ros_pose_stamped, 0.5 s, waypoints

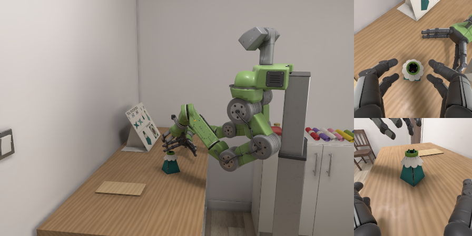R 513 -107 72, -2 93 -35, 100 1 0, 126, tips 18 -100 127, 18 102 130, -18 100 131, -18 -100 131. L 494 27 173, 51 -36 -78, -58 -81 0, 64, tips 18 40 147, 18 -40 146, -18 -39 146, -18 40 146. Base. Camera -142 1403 657, 39 -89 -22, -91 -40 0
right_pose: {position: {x: 0.5126, y: -0.1070, z: 0.0720}, orientation: {x: -0.578, y: -0.585, z: -0.397, w: 0.406}}
right_gripper: {position: 0.1261}
right_thumb: {thumb_x: 0.0183, thumb_y: -0.1002, thumb_z: 0.1272}
right_index: {index_x: 0.0184, index_y: 0.1018, index_z: 0.1295}
right_middle: {middle_x: -0.0184, middle_y: 0.1003, middle_z: 0.1312}
right_ring: {ring_x: -0.0184, ring_y: -0.0999, ring_z: 0.1310}
left_pose: {position: {x: 0.4936, y: 0.0270, z: 0.1727}, orientation: {x: 0.899, y: -0.287, z: 0.316, w: 0.100}}
left_gripper: {position: 0.0641}
left_thumb: {thumb_x: 0.0183, thumb_y: 0.0400, thumb_z: 0.1465}
left_index: {index_x: 0.0184, index_y: -0.0401, index_z: 0.1465}
left_middle: {middle_x: -0.0184, middle_y: -0.0395, middle_z: 0.1464}
left_ring: {ring_x: -0.0184, ring_y: 0.0397, ring_z: 0.1464}
base: {forward: 0.0000, left: 0.0000, turn_left: 0.000}

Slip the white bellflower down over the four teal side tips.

right_pose: {position: {x: 0.5130, y: -0.1164, z: 0.0869}, orientation: {x: -0.600, y: -0.610, z: -0.362, w: 0.371}}
right_index: {index_x: 0.0184, index_y: 0.1018, index_z: 0.1296}
right_middle: {middle_x: -0.0184, middle_y: 0.0999, middle_z: 0.1311}
right_ring: {ring_x: -0.0184, ring_y: -0.0999, ring_z: 0.1311}
left_pose: {position: {x: 0.4618, y: 0.0492, z: 0.2106}, orientation: {x: 0.896, y: -0.286, z: 0.324, w: 0.103}}
left_gripper: {position: 0.0643}
left_thumb: {thumb_x: 0.0183, thumb_y: 0.0397, thumb_z: 0.1465}
left_index: {index_x: 0.0184, index_y: -0.0395, index_z: 0.1464}
left_middle: {middle_x: -0.0184, middle_y: -0.0397, middle_z: 0.1462}
left_ring: {ring_x: -0.0184, ring_y: 0.0395, ring_z: 0.1463}
base: {forward: -0.0001, left: 0.0000, turn_left: 0.000}
